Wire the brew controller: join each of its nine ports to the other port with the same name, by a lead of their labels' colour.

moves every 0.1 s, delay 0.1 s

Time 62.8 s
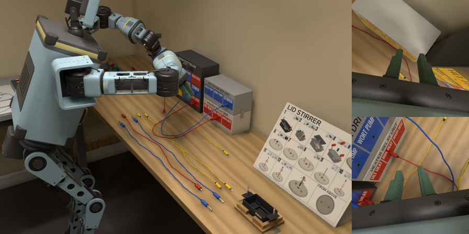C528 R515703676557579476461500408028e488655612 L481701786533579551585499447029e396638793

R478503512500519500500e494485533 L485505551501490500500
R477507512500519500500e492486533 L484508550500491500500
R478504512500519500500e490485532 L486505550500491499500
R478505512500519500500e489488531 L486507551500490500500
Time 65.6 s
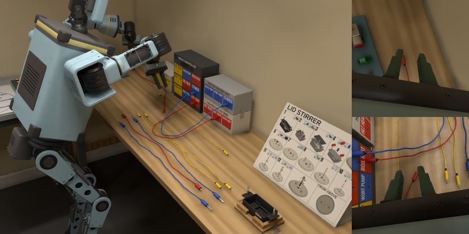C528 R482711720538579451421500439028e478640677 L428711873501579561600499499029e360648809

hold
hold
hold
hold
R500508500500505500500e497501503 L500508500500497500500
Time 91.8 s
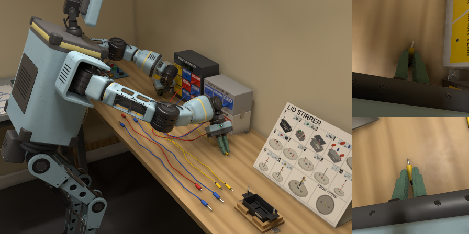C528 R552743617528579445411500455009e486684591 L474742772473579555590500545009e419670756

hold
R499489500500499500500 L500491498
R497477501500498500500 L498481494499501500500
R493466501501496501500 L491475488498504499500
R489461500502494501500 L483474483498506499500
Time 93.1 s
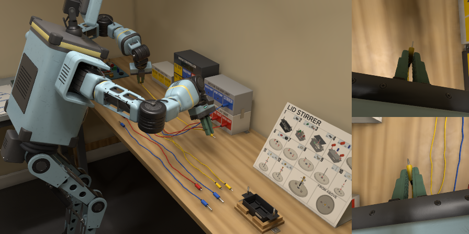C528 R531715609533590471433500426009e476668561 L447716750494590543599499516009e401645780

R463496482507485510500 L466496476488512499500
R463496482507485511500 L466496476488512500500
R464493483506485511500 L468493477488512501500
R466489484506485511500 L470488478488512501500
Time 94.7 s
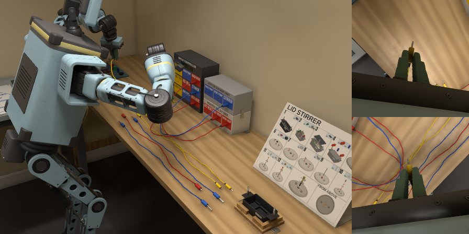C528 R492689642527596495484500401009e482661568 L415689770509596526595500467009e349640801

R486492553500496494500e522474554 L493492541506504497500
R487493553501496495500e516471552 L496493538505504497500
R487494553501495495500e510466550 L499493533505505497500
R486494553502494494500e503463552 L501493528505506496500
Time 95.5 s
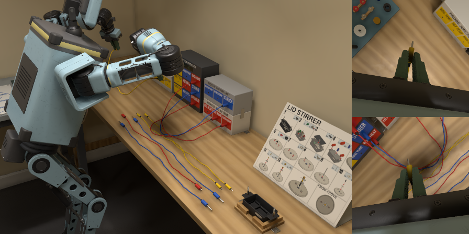C528 R480684688544590504501504400009e491634615 L415684796524590536588496452009e329645801

R487502556506487496500 L530501483501511493500
R488504556507486497500 L537503473501513493500
R491509556507486497500 L542508468500514493500
R495515555508486497500 L545514469499514492500
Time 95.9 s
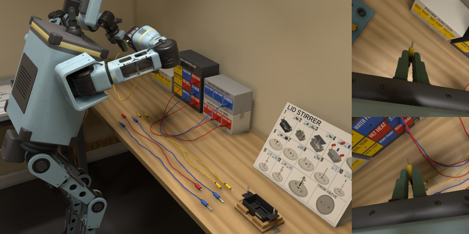C528 R475685713546586519520511403009e488635633 L429685788539587532577489437009e336645802

R501522552508487498500 L545521475498512492500
R506528548507488498500 L544527481499510493500
R511533543506490498500 L542533488499509494500
R515538539506492499500e496525516 L539537494499508494500
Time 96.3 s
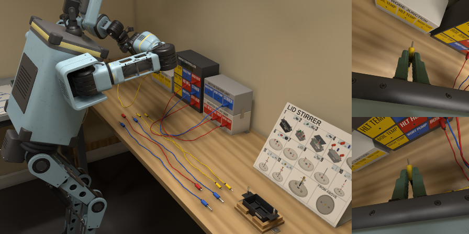C528 R475695734545582536538519409009e486642645 L448695777552583522563481425009e350648802

R517541535505494499500 L536539499499506495500
R519542531505495499500 L534541501500505496500e523518497
R520543528504495499500 L532542503500504496500e523518495
R520544525503496499500 L529544504500503496500e522521494
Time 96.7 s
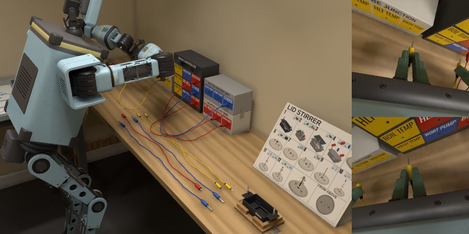C528 R483713749543578545546524415009e483653652 L464712777559579516554476419009e361656801

R517543519503498499500 L523543506
R515540512 L516540508500501499500
R512531506 L511530507
R509523503 L508522505
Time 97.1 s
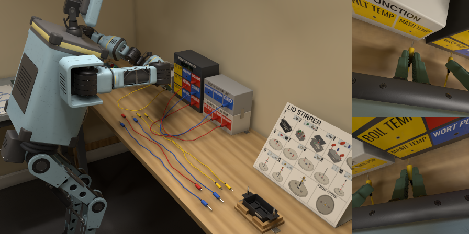C528 R489730757542576549549526417009e480665657 L473729779562577514551474418009e369665799

R505513501 L504512503
hold
hold
hold
R502500500500499500500 L502500502
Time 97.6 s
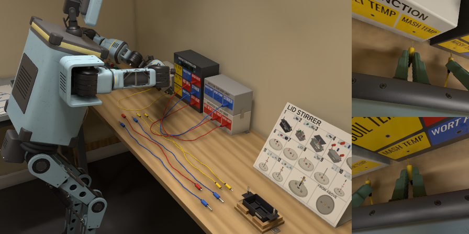C528 R491735757542576549549526417009e478669658 L474734780562577514551474418009e371668798

R504499500500499501500 L504500504
R505499500500499501500 L505500504499501500500
R504499500 L505501504
R504499500500499500500 L505501504500501500500
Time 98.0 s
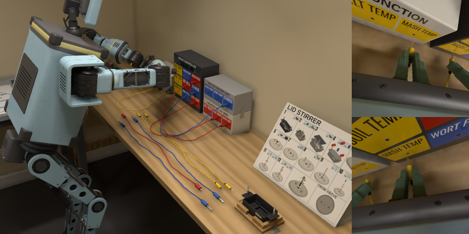C528 R492734757541577549550526417009e479669657 L476734781562577513551474418009e372667797

R504499501 L505500504
R505500502 L505500504
R504500503 L505500503
R505500503 L505500503
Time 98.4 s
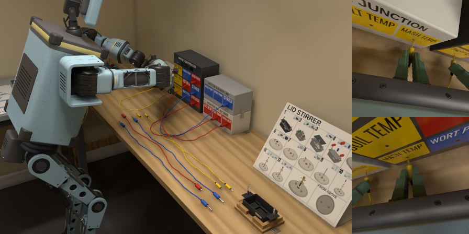C528 R494734758541577550551526418009e479669657 L478734783562577513550474417009e373667797

R504500503 L505500502
R503500502 L504500502
hold
hold
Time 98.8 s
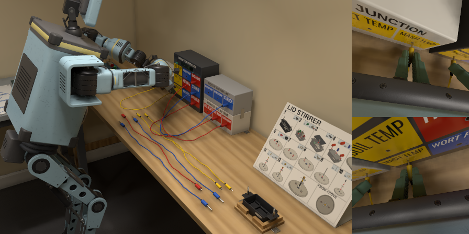C528 R495734758540577549551526418009e478669658 L479734783562578513550474417009e375667796

L502500502
R503500502 L503500503
R507500504 L506500505
R512500506 L510500507
R515500508 L513500509
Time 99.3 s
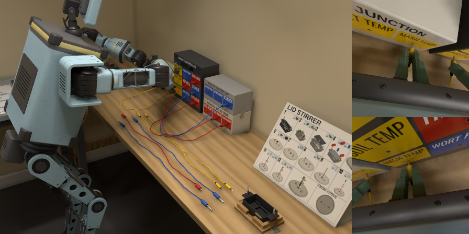C528 R496734759540577549551526418009e478669658 L480734784562578512550474417009e375667796

R516500508 L514499510
R516500508 L514499510
hold
hold
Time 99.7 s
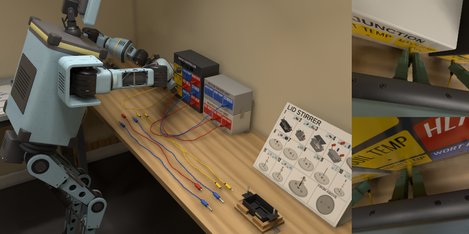C528 R498734760539578548551526418009e477669660 L482734785560579512550474417010e377667795

R505500502 L503499504
R499500499 L499499500
R498500498 L498499500
L498499500
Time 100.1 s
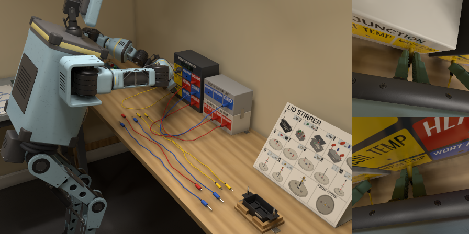C528 R498734760540577549551526418009e478669659 L482734785562578512550474417009e376667796

hold
hold
R499499500500500500500 L499499500500500500500 B500500500
hold
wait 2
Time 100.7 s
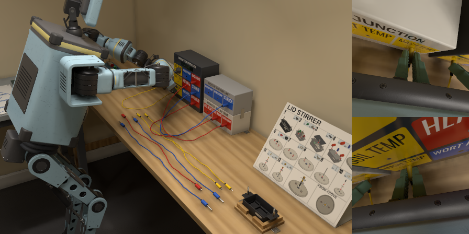C528 R498734760540577550551526418009e478669659 L482734785562577512549474417009e376668796

R499500500500500500516 L500500499500500500516
hold
R500500499 L499500500
hold
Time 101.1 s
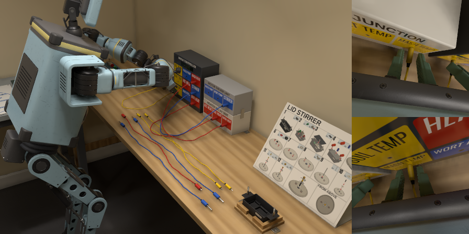C528 R497734760540577550551526418025e478669659 L481734784562577512549474417025e376668796

R499497498 L498497500
R494489493 L493490499
R490480486 L488485498500499500500
R486472480 L487485497
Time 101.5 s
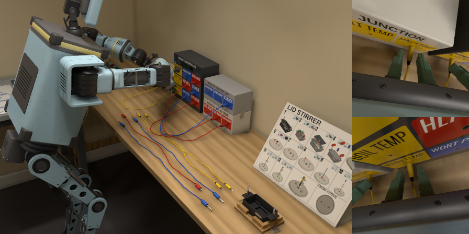C528 R496731758540577550551526418025e479668657 L479731784562577513550474417025e374667797

R484467474499502500500 L490489496
R484465467498505499500 L493492495500498500500
R486466460498508499500 L494495493500497501500
R489468455498511499500 L493496490501496501500
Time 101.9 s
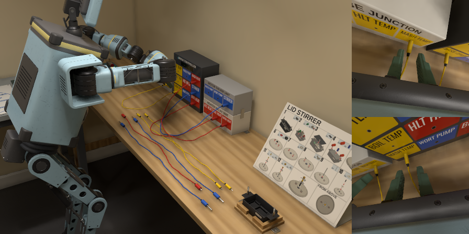C528 R489717745543577547547525415025e485658649 L475727782562577514552474419025e370665798

R493472451498513499500 L493496487501494501500
R497478448497514500500 L493498485501491501500
R500482445497515500500 L493498483501489502500
R503485444497515499500 L493498481501488502500
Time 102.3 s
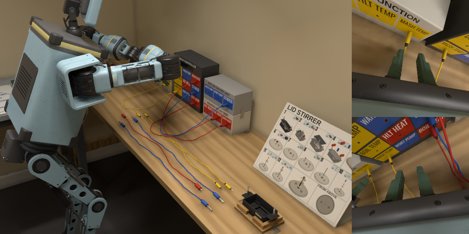C528 R486705724552578536530522407025e490650637 L472725777558578522561476424025e371665798

R506489443497515499500 L493498480501487502500
R508493443497515500500 L492500479501487502500
R510495442497515500500 L492500479501486502500
R512498442497515500500e502494463 L492500478501485503500
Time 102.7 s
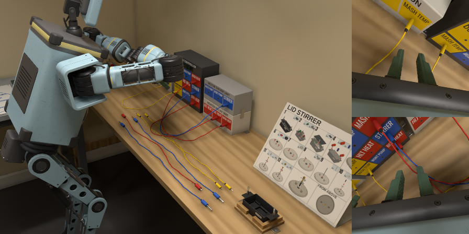C528 R489701700559578521510519402025e493646623 L469725768551579534575479437025e378666795

R513500442497515500500 L492500478501485503500
R515502443497515500500 L492501477501485503500
R515504443497515500500 L492501477501485503500
R516505444497514500500 L493501477500485503500
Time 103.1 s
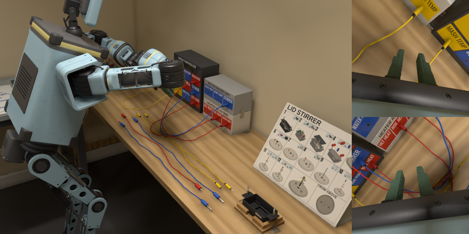C528 R494701675562578505488516402025e493645605 L465725758539580545588483455025e389668789

R516506445497514500500 L493501477500485503500e525501481
R517508445498515501500 L492502476500485503500e526496479
R518509446498515501500 L493502476500485503500e526493478
R518509447497514501500 L493502477500485503500e525493477
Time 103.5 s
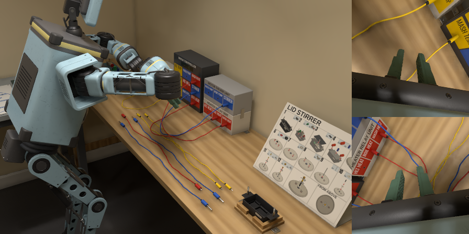C528 R502703650561579489467512406025e489648586 L462725748524582552596486477025e400669781

R518510447497514501500 L493502477500485503500e523493477
R519511448498514500500 L493502476500485503500e521493477
R519512448498514501500 L493502476499484503500e520494476
R520513449498514501500 L493503476499484503500e518494477
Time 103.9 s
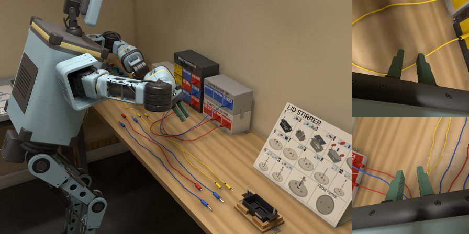C528 R509708627556579474448509415025e481651568 L459726738508582556600490499025e410666771

R520514449498514501500 L493503477499485503500e516494478
R520514450498514501500 L493503477499485502500e514494478
R520514451498514501500 L493503476499485502500e513495478
R521516451498514501500 L493504476498485503500e512495479
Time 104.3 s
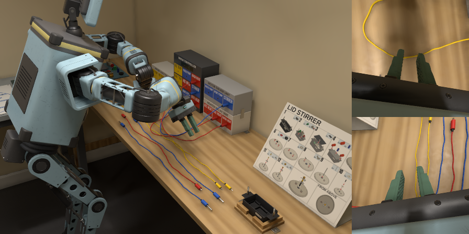C528 R518714605547579461431505428025e472654555 L456727728492583556597494523025e417663761

R521517451499514502500 L493504477498485503500e510496480
R521516452499514502500 L494503477498485502500e509495481
R521518453499513501500 L494505477498485502500e508495481
R521520453499511501500 L494506478498487502500e508496482
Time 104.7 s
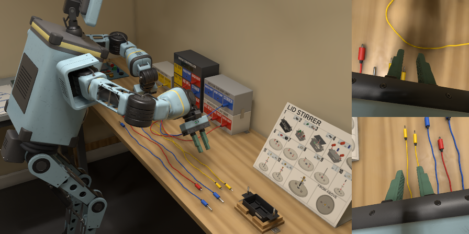C528 R527722583535579450417502444025e467656550 L453729717477584550590498544025e422661752

R521519456499509501500 L494506479499489501500e507495483
R518519461499506501500 L494507480499493501500e506495484
R515516469500503500500 L496507484499496500500e505495485
R511515477 L497508489
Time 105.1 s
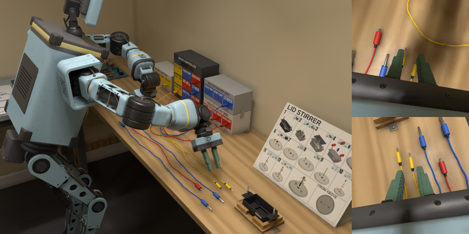C528 R535730565528579445411499454025e466658549 L450732709469584545582500557025e425659744

R508511486500500499500 L498507493500499500500
R503506495
R501501500 L500501499
hold
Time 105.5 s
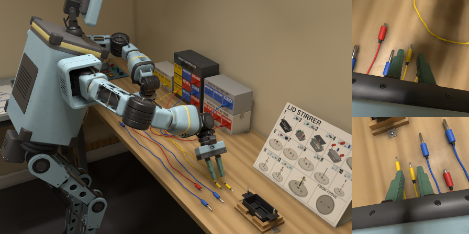C528 R538734559528579445411500455025e466658549 L450734706469584544582500558025e426660741

R500500500
R500503500500500500497 L500503500501501501497
R501511499500499500500 L499511501504503503500
R501516499500498500500 L499516502505503504500
R500517499 L500516501504503503500
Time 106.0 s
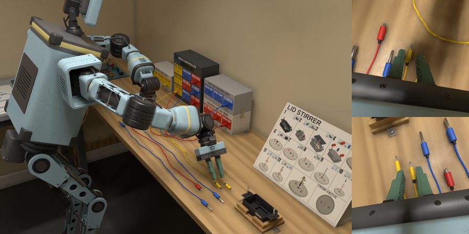C528 R538736559529579445411500454022e466658549 L449736706468582547583500556022e426661739

R500514499 L500514501503502502500
R500510500 L500511500
R500506501 L500507500
R500503501
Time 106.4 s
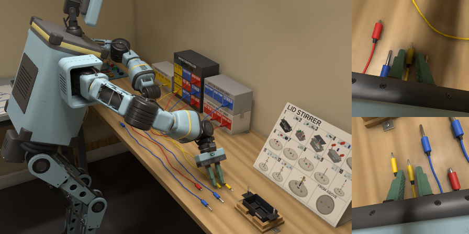C528 R538742559529579445412500453022e468659551 L449742707466579552584501554022e427666735

hold
hold
R500500499500500500478 L500500500500500500477
hold
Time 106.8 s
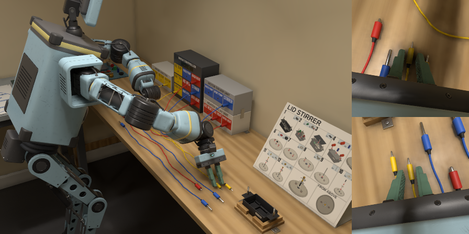C528 R538743559529579445412500453022e468660551 L449743707466579552584500554022e427666735

hold
hold
hold
hold
